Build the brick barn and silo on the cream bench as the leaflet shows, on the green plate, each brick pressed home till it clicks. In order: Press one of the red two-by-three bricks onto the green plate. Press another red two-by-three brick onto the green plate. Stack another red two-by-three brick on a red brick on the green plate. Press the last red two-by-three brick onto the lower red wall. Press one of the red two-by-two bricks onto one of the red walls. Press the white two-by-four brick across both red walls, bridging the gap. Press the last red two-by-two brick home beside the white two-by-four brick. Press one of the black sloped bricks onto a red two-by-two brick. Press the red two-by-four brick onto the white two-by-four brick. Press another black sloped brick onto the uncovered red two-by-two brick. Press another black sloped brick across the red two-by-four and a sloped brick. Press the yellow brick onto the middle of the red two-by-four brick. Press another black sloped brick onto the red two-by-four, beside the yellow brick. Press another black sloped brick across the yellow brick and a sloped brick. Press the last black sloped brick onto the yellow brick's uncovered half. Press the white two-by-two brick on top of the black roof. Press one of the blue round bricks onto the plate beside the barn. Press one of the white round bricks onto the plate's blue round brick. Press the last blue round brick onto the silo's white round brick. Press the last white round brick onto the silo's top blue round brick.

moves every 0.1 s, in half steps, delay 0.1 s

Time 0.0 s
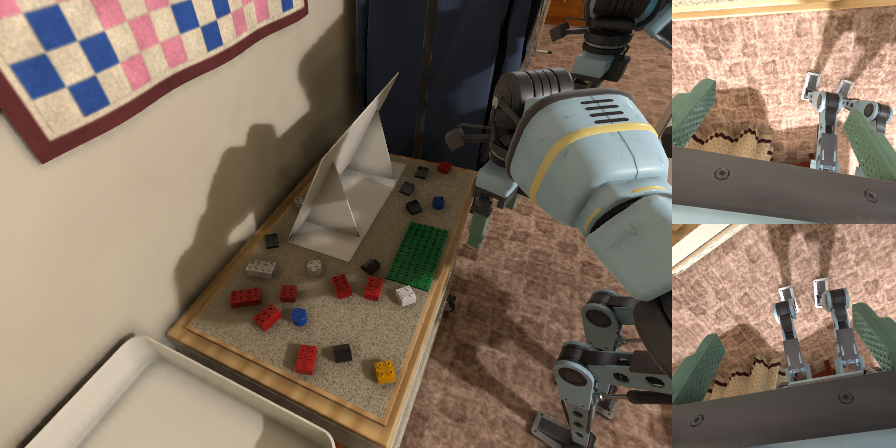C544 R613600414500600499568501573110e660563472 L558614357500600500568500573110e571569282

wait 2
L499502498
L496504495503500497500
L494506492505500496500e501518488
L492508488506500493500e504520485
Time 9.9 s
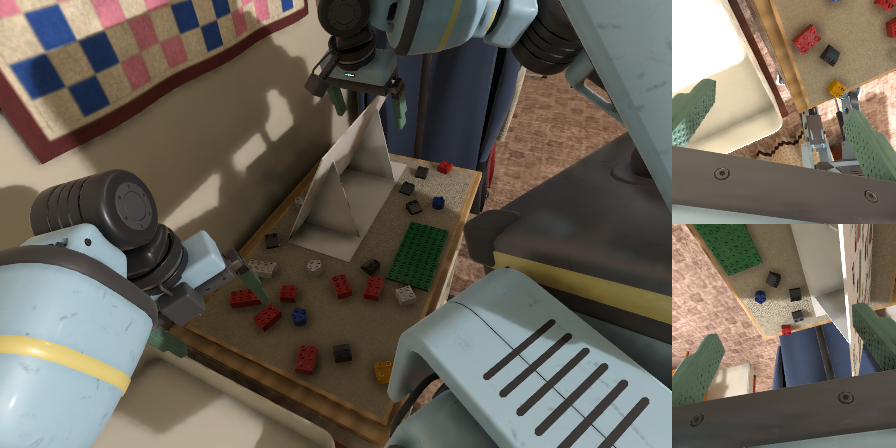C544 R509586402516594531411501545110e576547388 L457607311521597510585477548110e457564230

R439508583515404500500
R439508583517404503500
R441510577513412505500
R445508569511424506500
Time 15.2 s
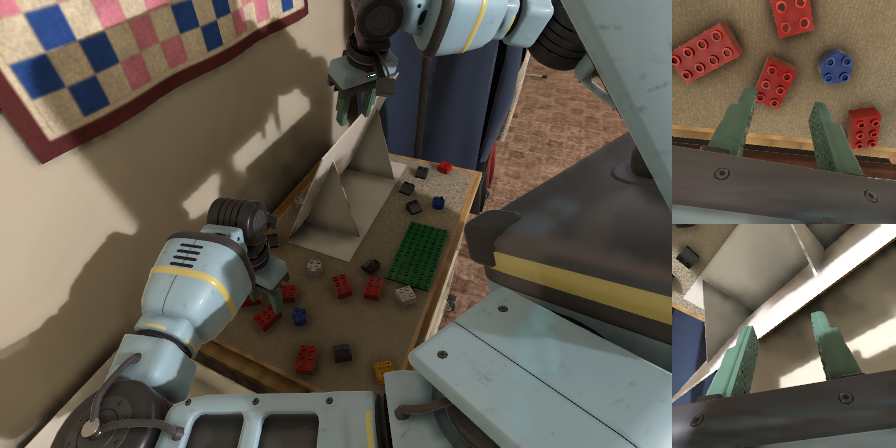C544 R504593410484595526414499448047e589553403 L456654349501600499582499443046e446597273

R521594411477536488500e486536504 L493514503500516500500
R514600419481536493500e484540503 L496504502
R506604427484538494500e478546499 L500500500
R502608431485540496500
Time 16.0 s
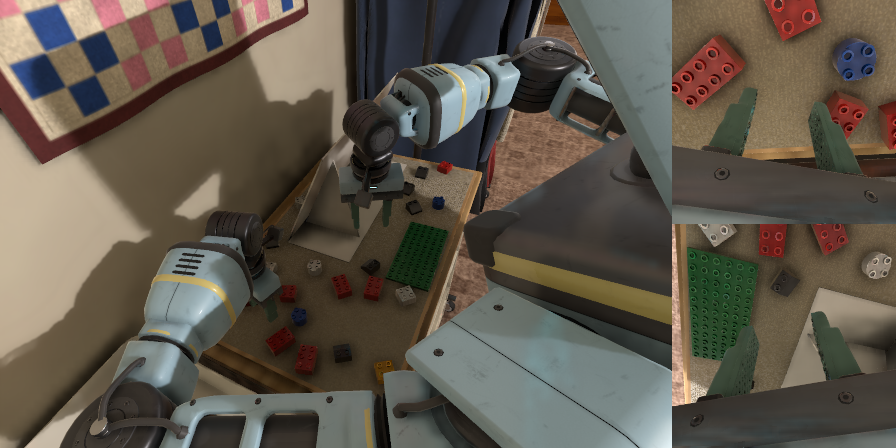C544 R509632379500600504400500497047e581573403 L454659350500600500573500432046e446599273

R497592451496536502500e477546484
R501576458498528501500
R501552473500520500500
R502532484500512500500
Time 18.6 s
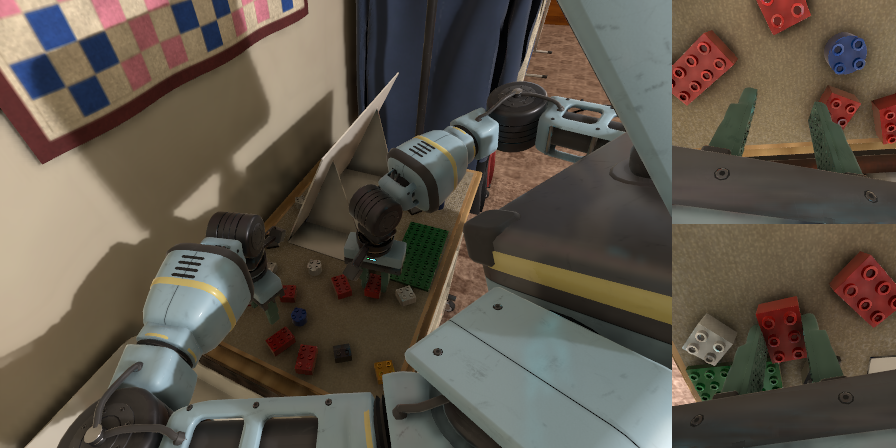C544 R510664364500600500405500532031e576587400 L455658348500600500572500431046e446598271

R578456542499506498500 L534504449500518500500
R587474562499508498500 L523504468500516500500
R585492580499508498500e596486558 L511504486
R577504593499508498500e594488548
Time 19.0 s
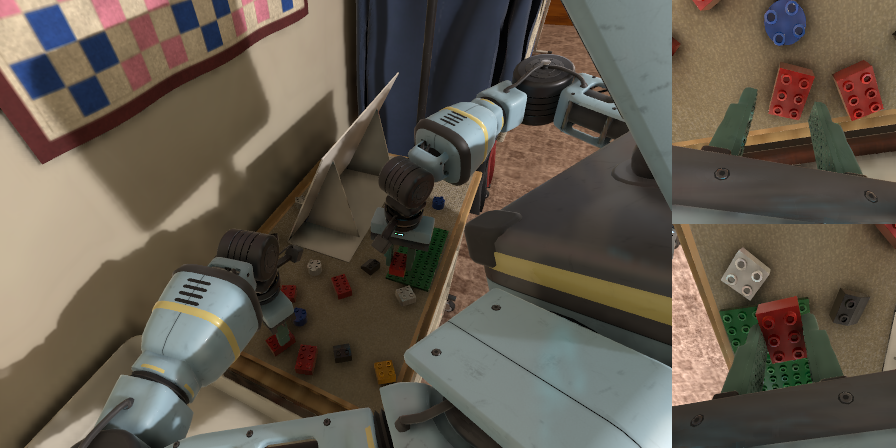C544 R526654372500600500406500535031e591580411 L462658337500600500563500422046e446597262

R566514597499506498500
R555522598500506500500
R541524587
R528520573502504499500
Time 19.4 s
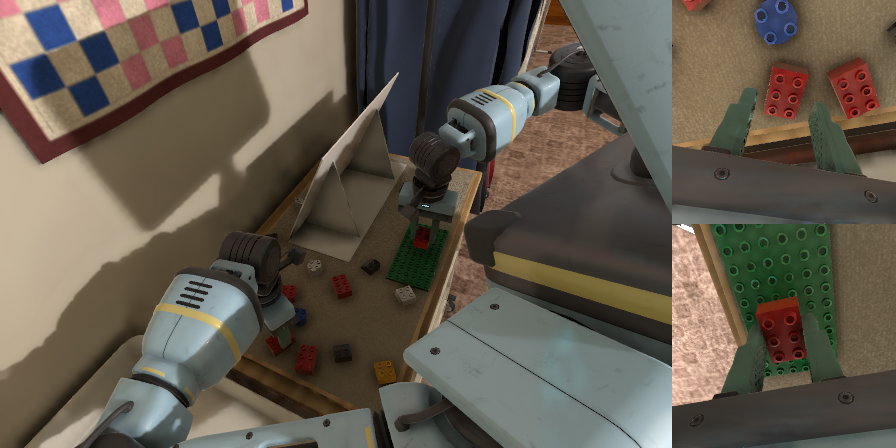C544 R541656392500600500408500540031e610580420 L463658336500600500562500421046e446597261

R517514552
R510510531
R504506514500500500500
R502502504
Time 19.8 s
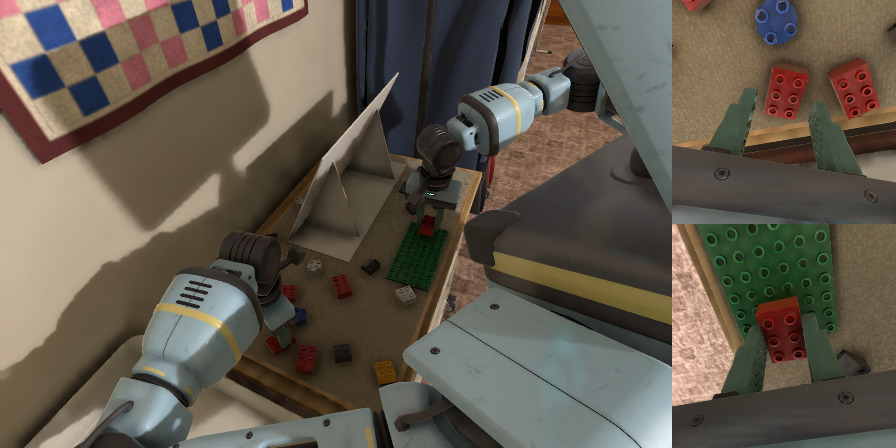C544 R545660404500600500409500541031e617582421 L463658336500600500562500421046e446597261

hold
hold
R498508501e500498500 L500510500
R497518499499500503500e500504500 L502522499
R497520499 L502530499
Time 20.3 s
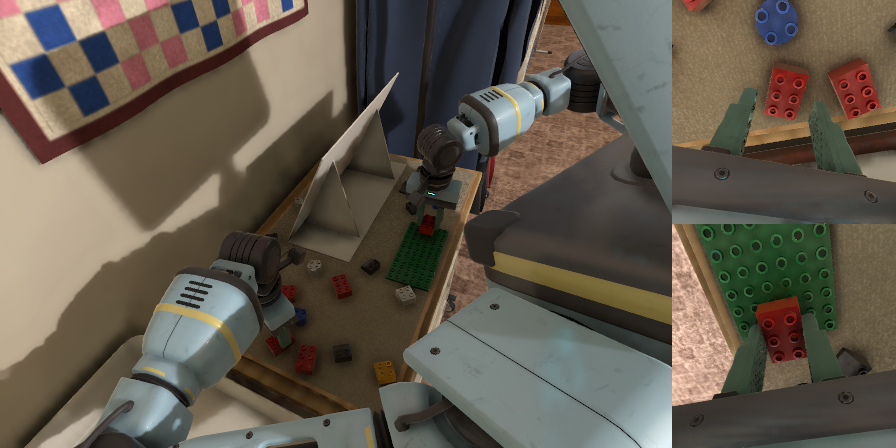C544 R545660405500600500409500541031e617582421 L463659336500600500562500421046e446597261

R499516498 L500532500e500504500
R500508500 L500524500
R503506501 L498514501501500502460
R501506502 L498506501500500500460
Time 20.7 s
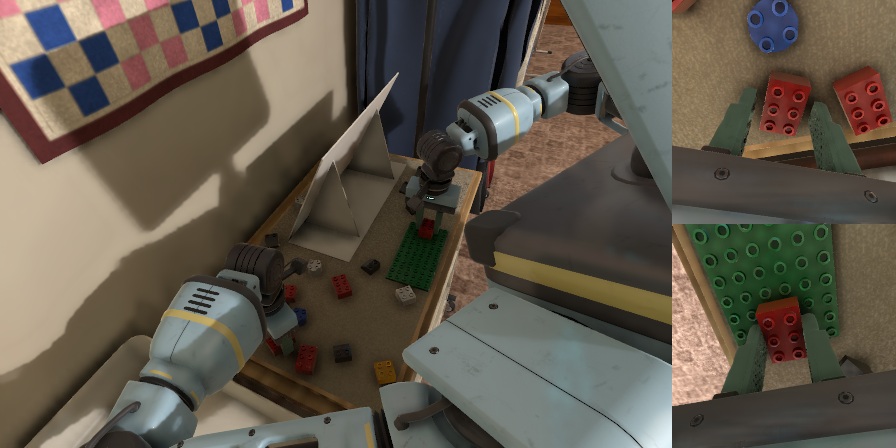C544 R545663404499600500409499542031e617583421 L463665336500600500562500421046e446599262

R499508503 L500502500500500500460
R499516503
R501524502
R501530502
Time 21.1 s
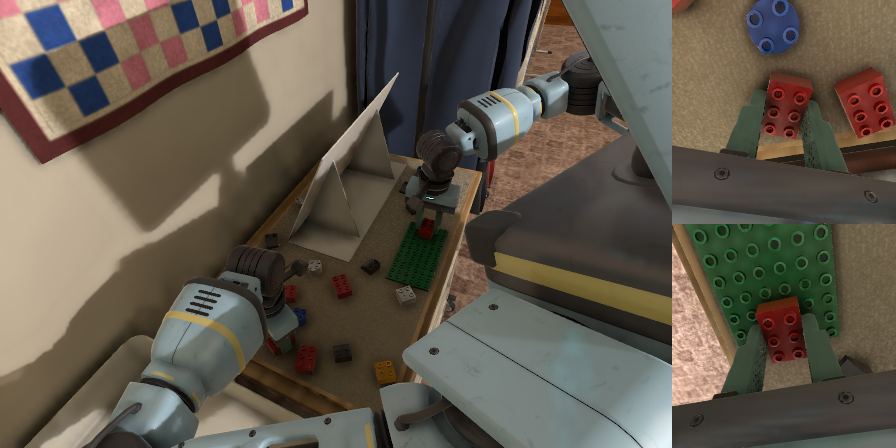C544 R545663404500600500409500542031e617584421 L463666336500600500562500421031e446599262

R501534502
R501536502
hold
hold
hold
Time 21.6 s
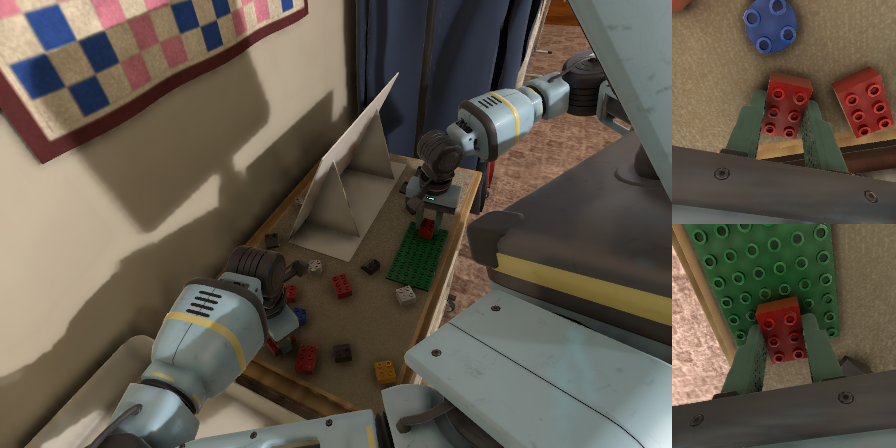C544 R545663404499600500409499542031e617584421 L463666336500600500562500421031e446599262

hold
L496502506
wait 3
R501518502
R501502502
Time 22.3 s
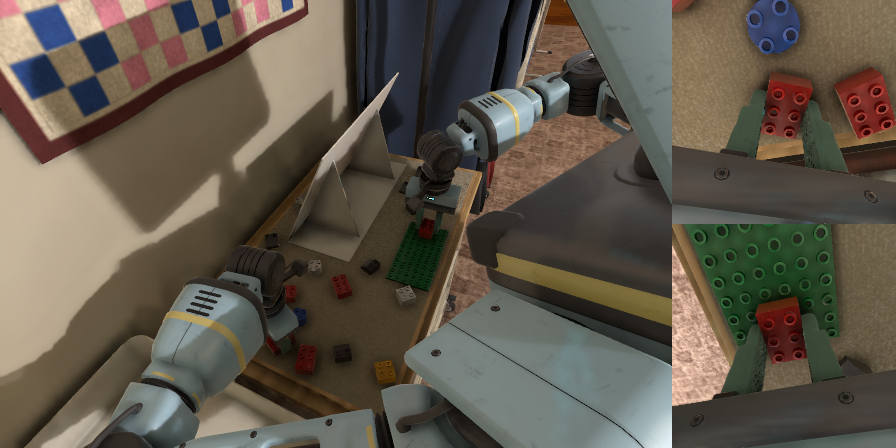C544 R545663404499600500409499542031e617584421 L463666336500600500562500421031e446599262

L497502503
R500502500
R502502499
R504502500
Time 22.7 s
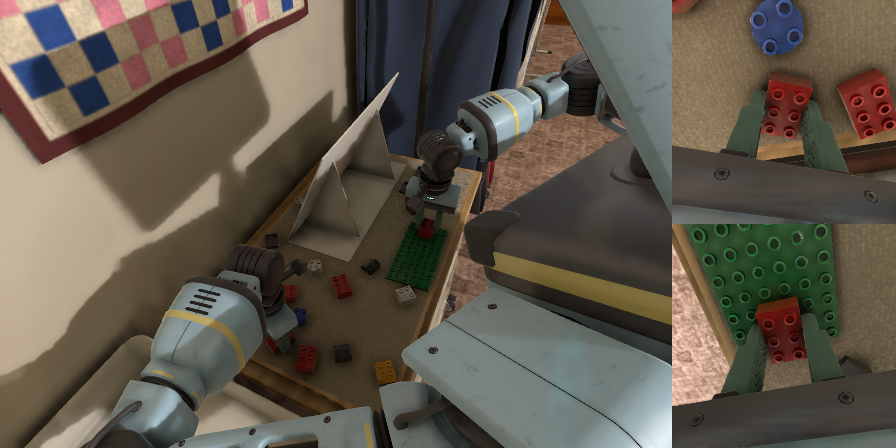C544 R545663405499600500409499541031e617584421 L462666337500600500562500421031e446599262

R502502504
R497504503
R496512502
R498520501
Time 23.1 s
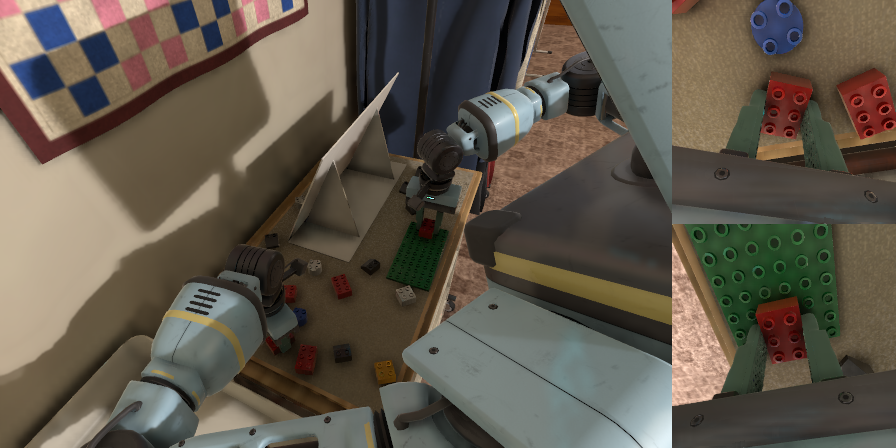C544 R545663405499600499409500541031e618584421 L462666337500600500562500421031e446599262

R500528500
R500530500
R500528500
Re493508499
hold
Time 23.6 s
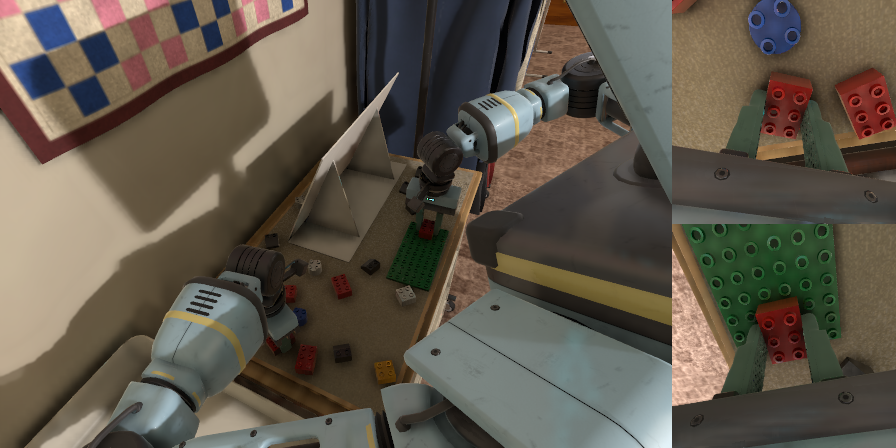C544 R545664405499600500409499541031e617585421 L463666336500600500562500421031e446599262

hold
R500514500
R500504500500500500512
R499502498
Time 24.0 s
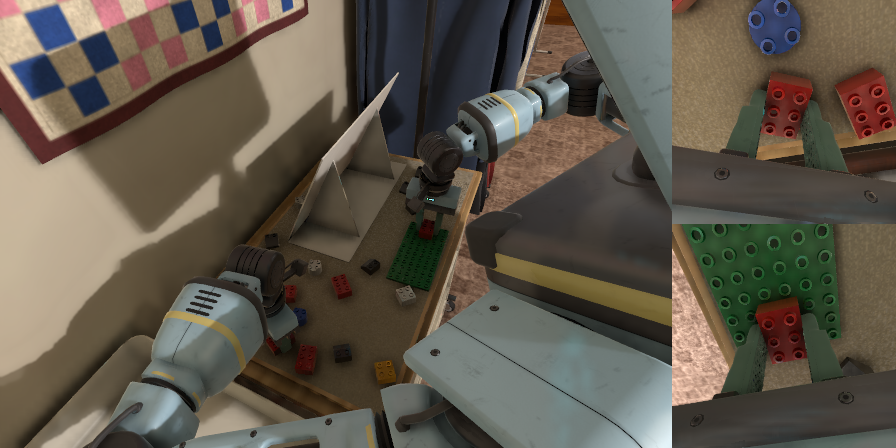C544 R545664405499600500409499541031e617584421 L463666336500600500562500421031e446599262

R497498499
hold
hold
hold
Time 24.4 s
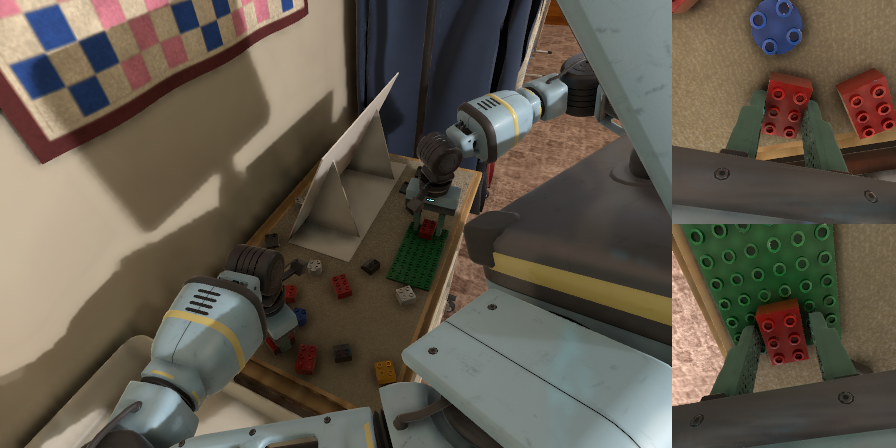C544 R545664405499600500409499541043e617584421 L463666337500600500562500421031e446599262

R503484507 L503482501
R509466520 L508462503
R522456554500506500500 L528440509500498500500
R539456586497510499504e549476506 L554430522500494500500
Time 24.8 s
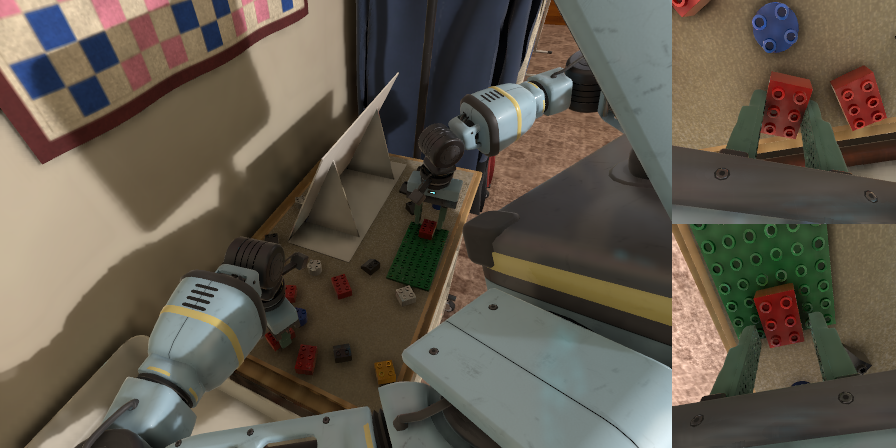C544 R546660408499600500409499542043e619583422 L464661337500600500562500422031e446598262

R548468610497514499500e555484506 L579442543498490501500
R549482618500518500500e550494504 L598462561498484501500
R549498623502520499500e538504502 L606482575498480501500
R547502624502518499500e527508501 L605494582500478500500
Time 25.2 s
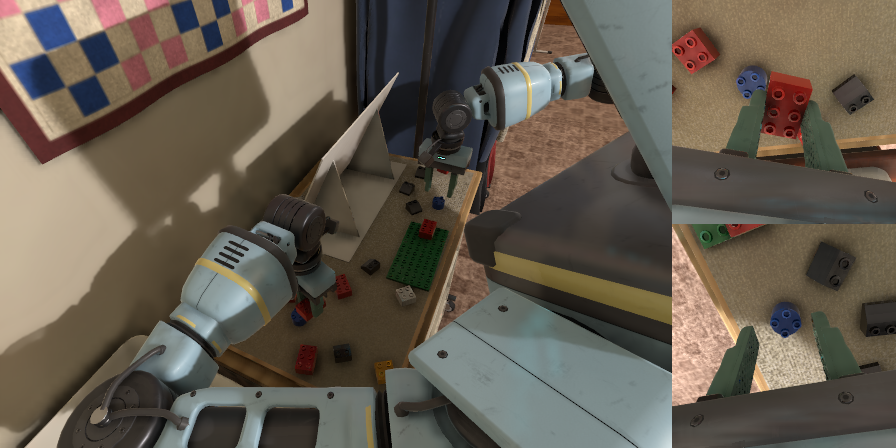C544 R557654431499600499415500552047e630579423 L482649347499600500569501428031e446598276

R544510623500518500500e512514501 L601506584499478498500
R541514620500518500500e498516501 L602510585499478498500
R536516609500514500500e487518499 L600516586500478500500e556516619
R529514592502510499500 L600520586500478500500e566514613
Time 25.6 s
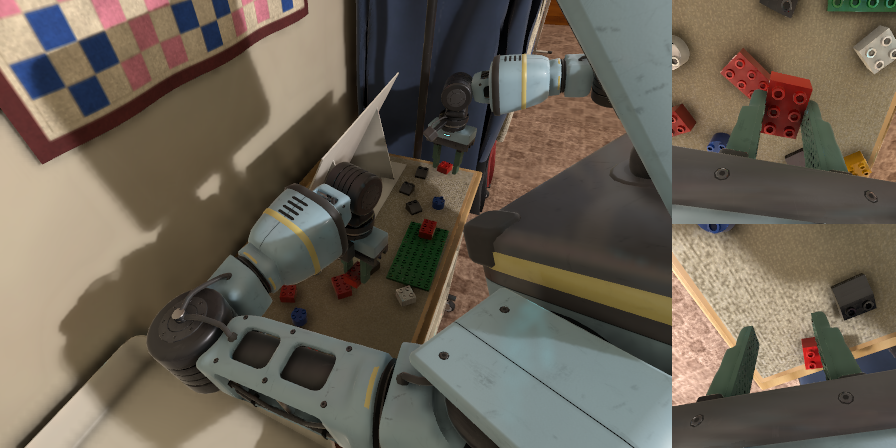C544 R566656457500600499422500563047e633582423 L504651365499600498580500440031e454602303

R517512562502508499500 L601524582502478499500
R510510537 L601528577502480499500
R503506516 L591530566500484500500
L578528552500488500500
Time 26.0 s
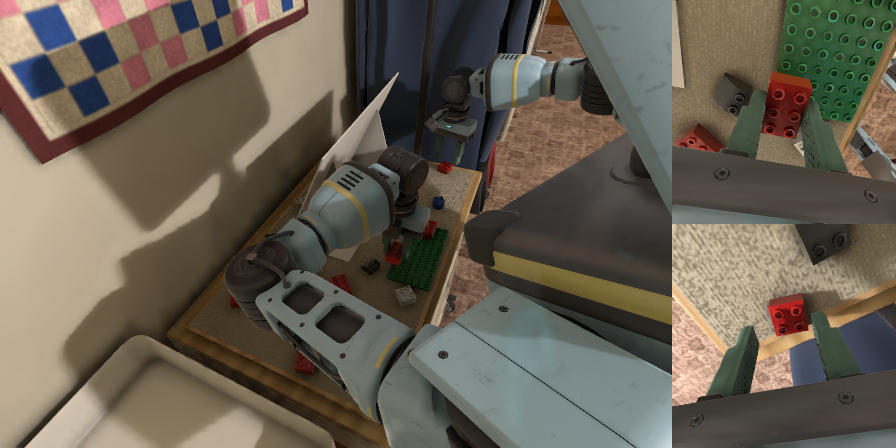C544 R570658469500600499425501566047e629585423 L523655380499600499588500452031e470606326

L557522534502492499500
L534514517502496499500
L514508507
hold
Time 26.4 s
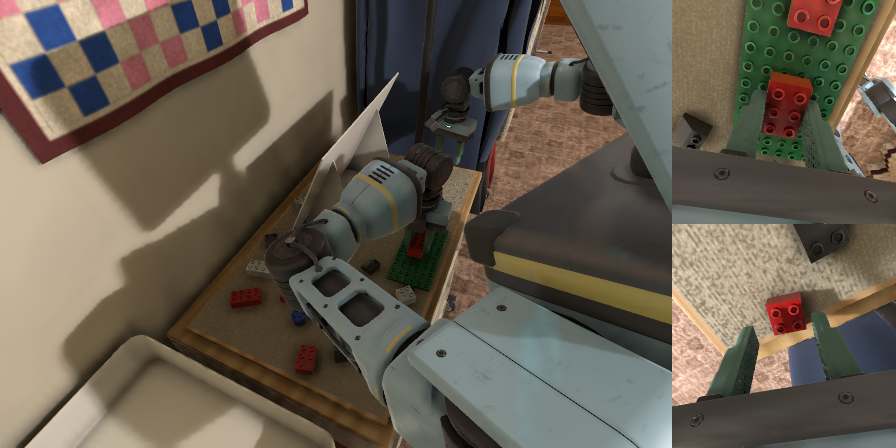C544 R570658470500600500425500566047e629586423 L536660388499600499591500458031e481609335

hold
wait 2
L502500499
L503500497
hold
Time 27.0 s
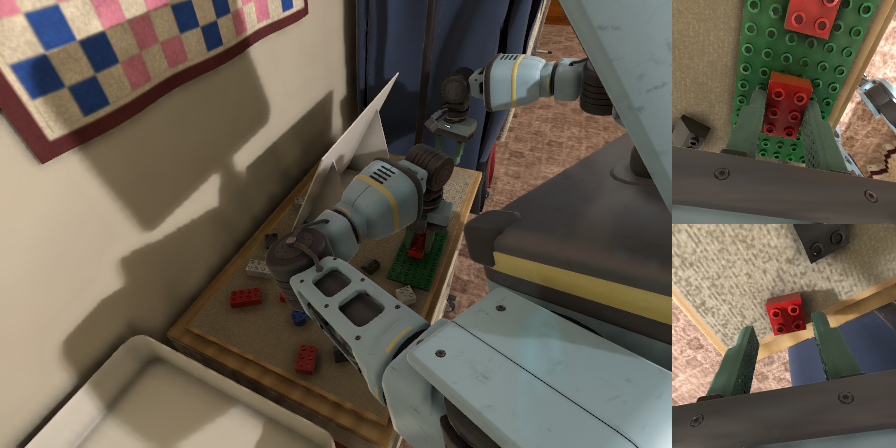C544 R570658470500600500425500566047e629585423 L537660388499600499591500458031e482609335

hold
hold
R496510502498500501500 L502508499
R494522501499500503500 L502518499502500499500
R494532501499500503500 L500520500
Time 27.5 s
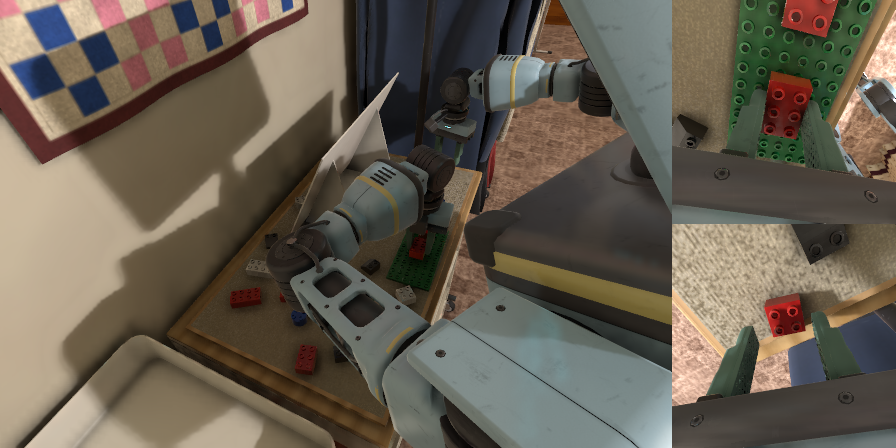C544 R570659470500600499425500566047e628586423 L537661387499600499591500458031e482609335

R497534499 L497514499
R500526500 L502506499
R500516500500500500460 L504504500
R498506501500500500460 L501504502
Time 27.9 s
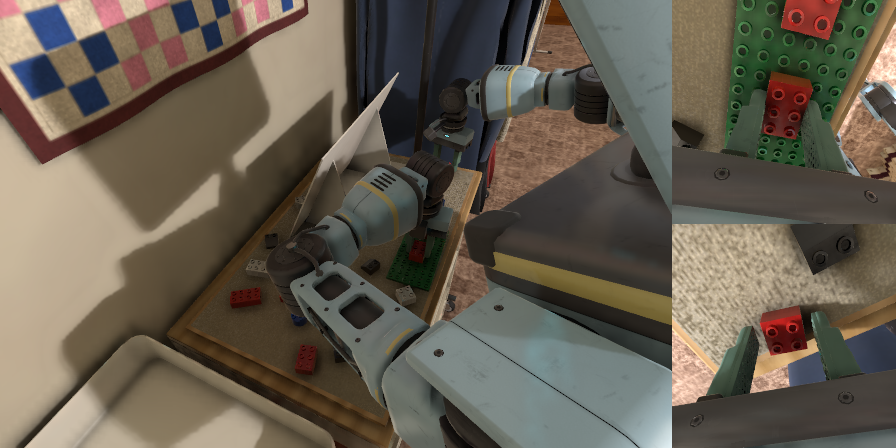C544 R569666470499600499425500566047e627590422 L537663387500600500591500458031e482611334

R498502501500500500462 L496506502
L496514502e497498499
L499520498
L499526498
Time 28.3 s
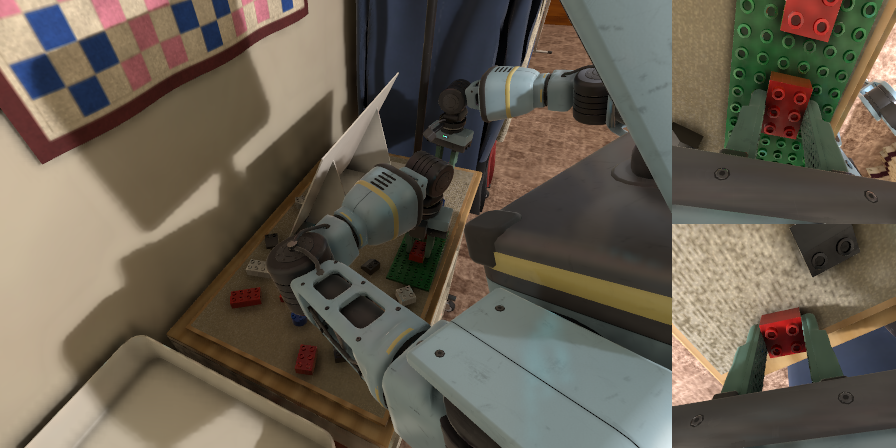C544 R569666470499600499425500566031e626590422 L537664388500600500590500457031e482611334

R501502502 L499530498
hold
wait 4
R500502504
R498502505
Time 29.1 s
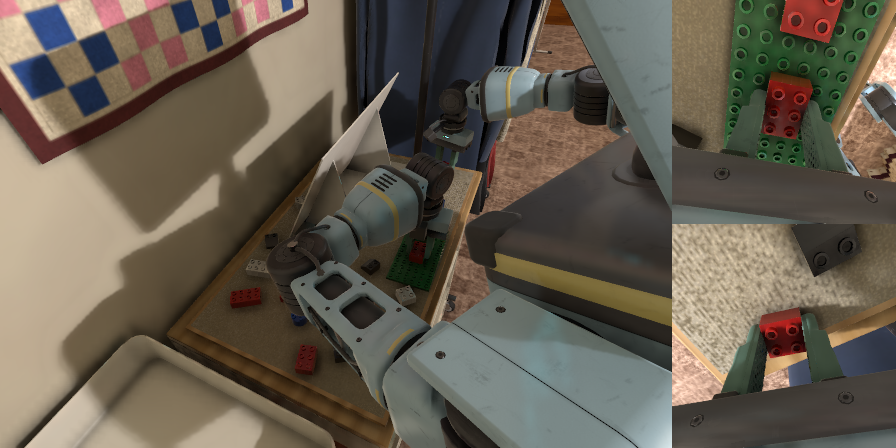C544 R569666470499600499425500566031e626590422 L537664388500600500591501457031e482611334

hold
hold
hold
L499514498
L499504498498500501512
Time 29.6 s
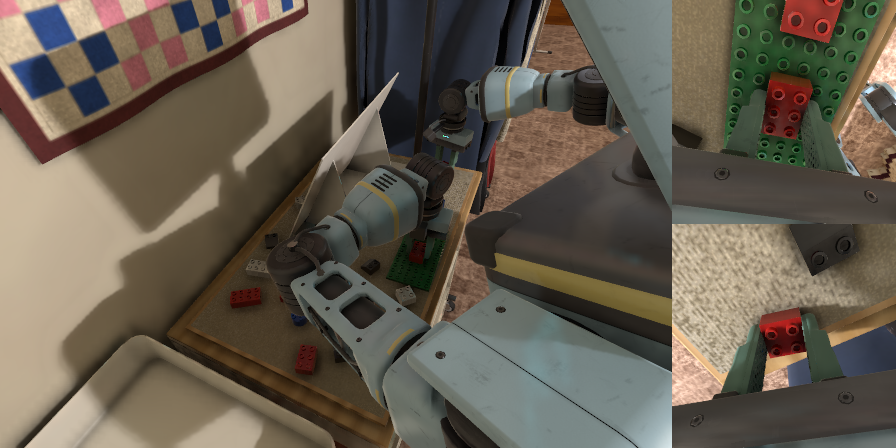C544 R569666470499600499425500566031e626591422 L537664388500600500591501457031e482611334

L499502498
R501502502
hold
hold
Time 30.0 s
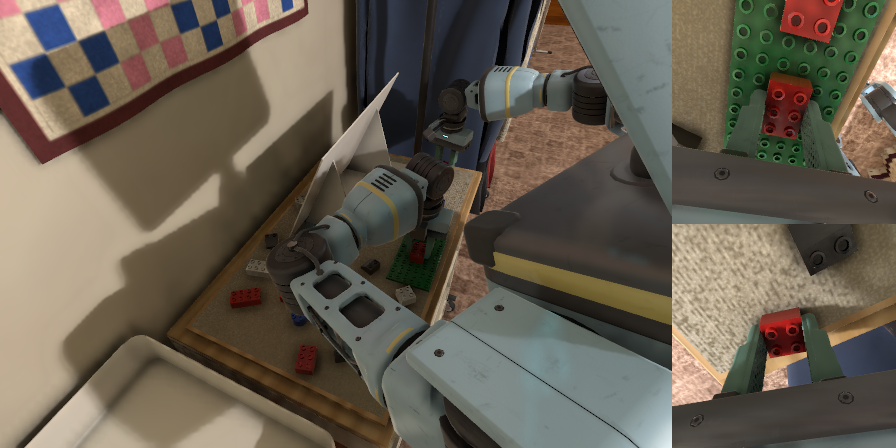C544 R569666470499600499425500566031e626590422 L537664387499600500591501457037e482611334

hold
L501496502
L498482501
L491466495500498500500
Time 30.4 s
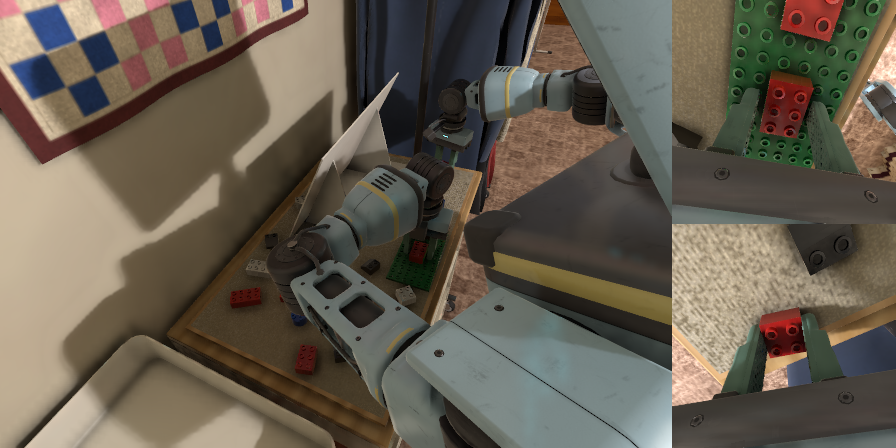C544 R569666470499600499425500566031e626590422 L537664387499600500591501457043e482611334

L469458485500490500500
L444460473500480500504
L414476460500468500500
L391492448499458498500e423496421
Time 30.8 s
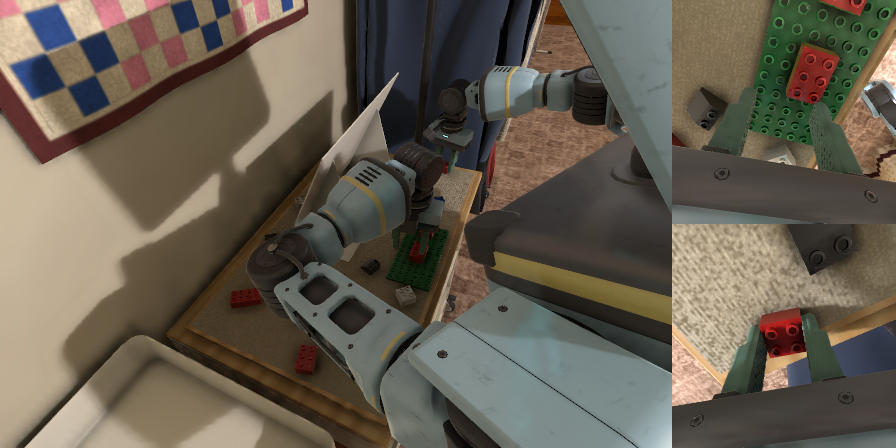C544 R569666470499600499425500566031e626590422 L528656383499600500594501467047e476608331

L383506445499450498500e423500407
L384510447500444500500e436502406
L397514452498446501500e450504413
L414512460500450500500e463502427
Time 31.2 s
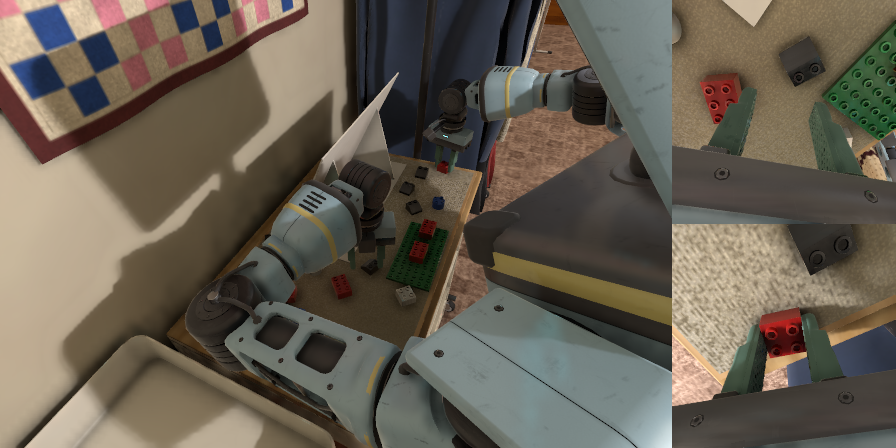C544 R569666470499600499425500566031e626590422 L504657372500600500600500505047e460608312

L441512472500462500500
L466512483500474500500
L484506494498486501500
hold
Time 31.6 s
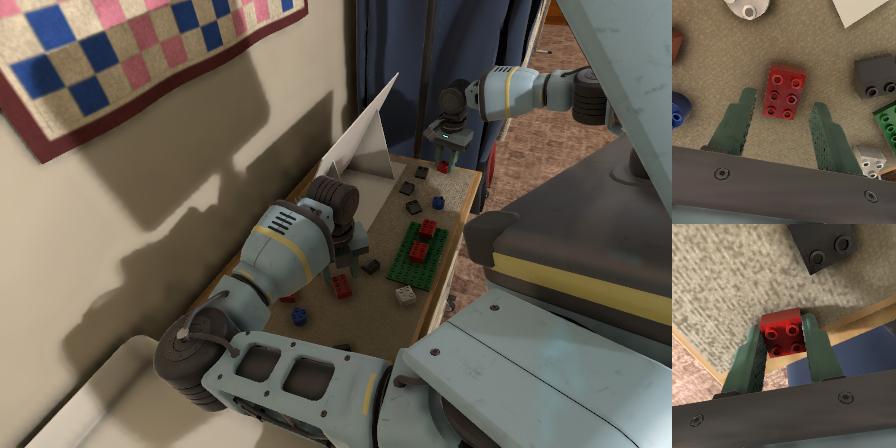C544 R569666470499600499425500566031e626591422 L492659367500600500595500530047e454608300

hold
hold
L503510501500502500500
L504520500
L504528500500502500500
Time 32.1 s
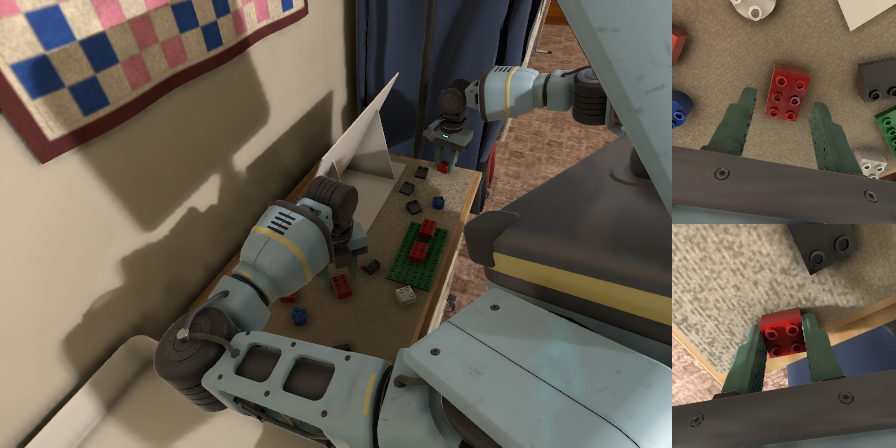C544 R569666470499600499425500566031e626590422 L492659367500600500595500530047e454609300

L501530502
L500524500
L500514500
hold
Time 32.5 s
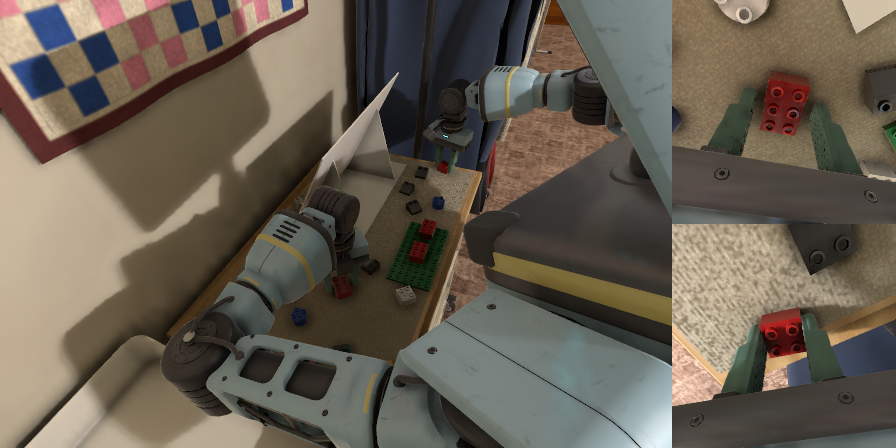C544 R569666470499600499425500566031e626590422 L493665367500600500596500529047e455611300

hold
L500500500501500502460
L500502500501500502460
L500502500500500500462
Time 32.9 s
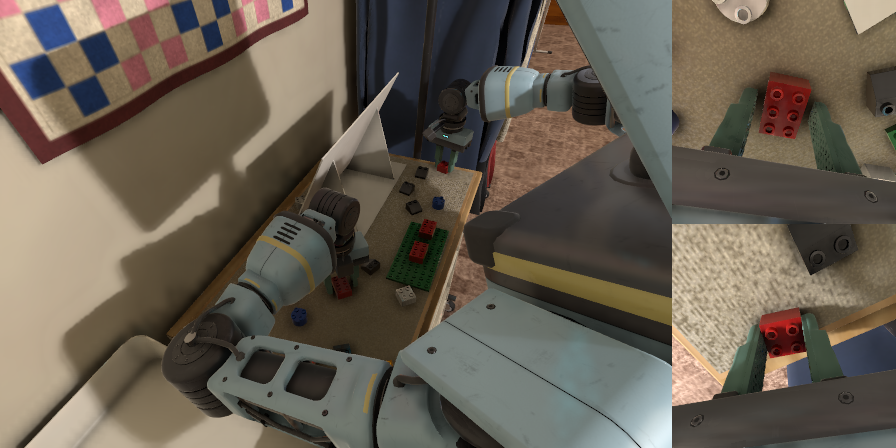C544 R569666470499600499425500566031e626590422 L493666367500600500596500529038e455611300

hold
hold
hold
L509488505500502500500
L521472512500504500500
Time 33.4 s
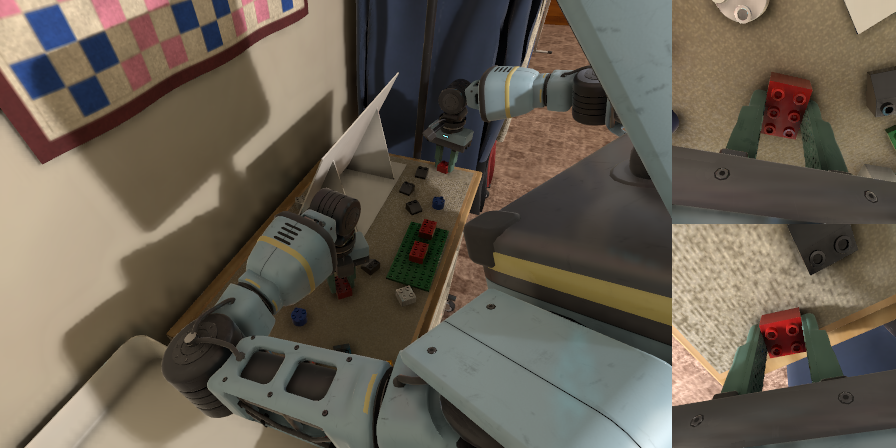C544 R569666470499600499425500566031e626590422 L493666367499600500596501529031e455612300

L549454531500512500500
L574448548500520500500
L592452562500526500500e546478593
L598462567500530500500e560476598
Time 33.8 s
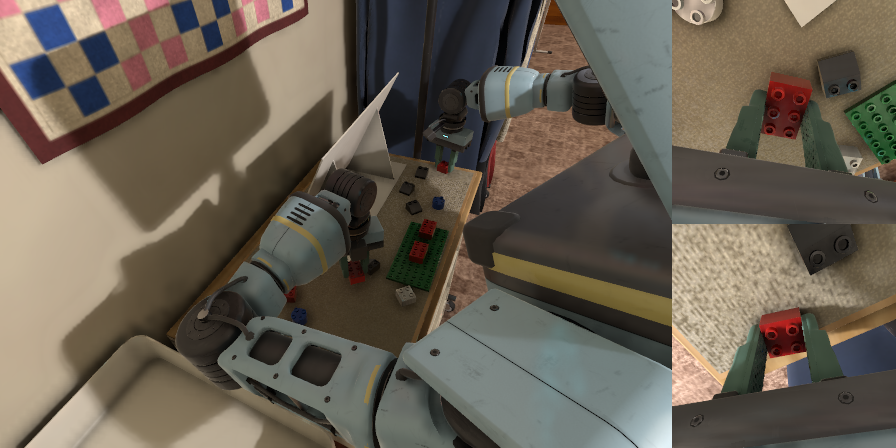C544 R569666470499600499425500566031e626590422 L503658373499600500598501521031e459609310

L603476572499534498500e572482597
L602488575499538498500e581488591
L601500577502542499500e588490583
L598510576502544499500e593490574
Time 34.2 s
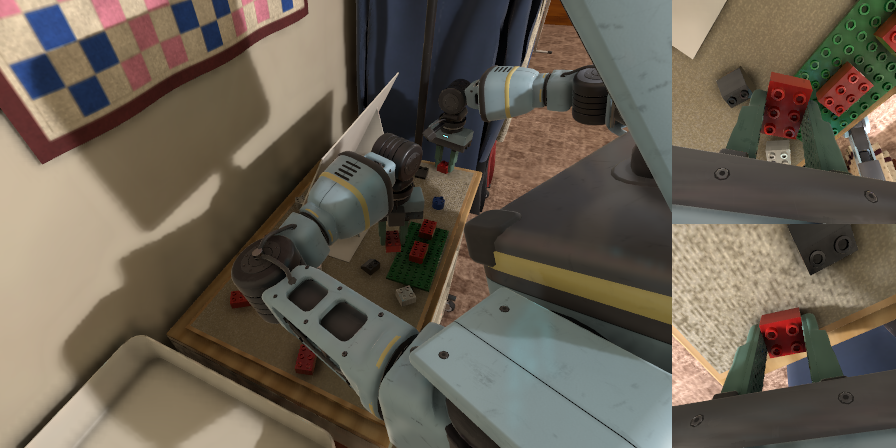C544 R569666470499600499425500566031e626590422 L524652388500600499600500496031e474605330

L584518570502542499500
L567524560502540499500
L543522542502530499500
L525518526502520499500
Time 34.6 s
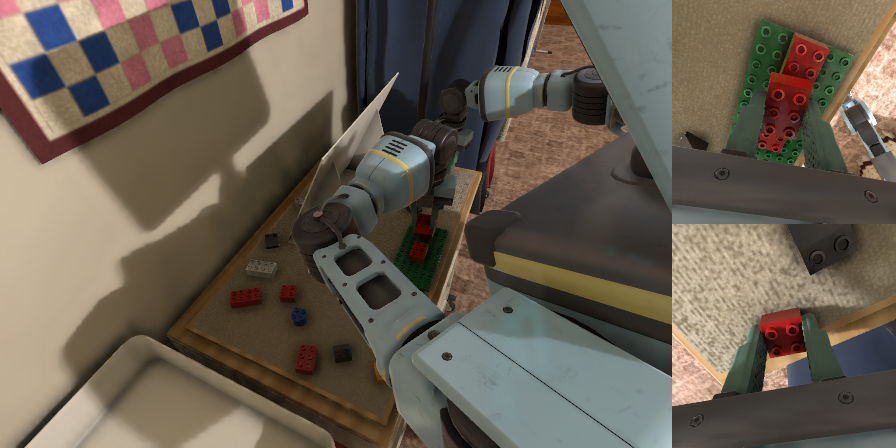C544 R569666470499600499425500566031e626590422 L543655402500600499594500466031e494604343

hold
L502504504
L498502501500500500500
hold
